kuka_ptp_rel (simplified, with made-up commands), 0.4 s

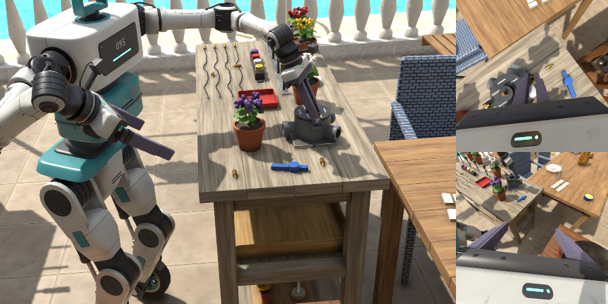R joints 50 80 -15 87 -60 94 -38, 457 -401 343, 39 64 -66, 81 -58 -9, 128. L joints 85 34 -82 75 -111 74 40, 667 218 131, 43 -2 -90, -3 -100 1, 16. Torso joints 366. Base. Camera 1027 -1329 932, -34 79 -51, 93 36 -5

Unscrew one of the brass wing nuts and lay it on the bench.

R: PTP_REL {A1 0.00, A2 0.04, A3 0.02, A4 0.12, A5 0.02, A6 -0.04, A7 0.08}
L: PTP_REL {A1 -4.49, A2 -7.40, A3 -3.26, A4 -0.85, A5 -8.16, A6 0.25, A7 19.28}
L: GRIP(0.0)
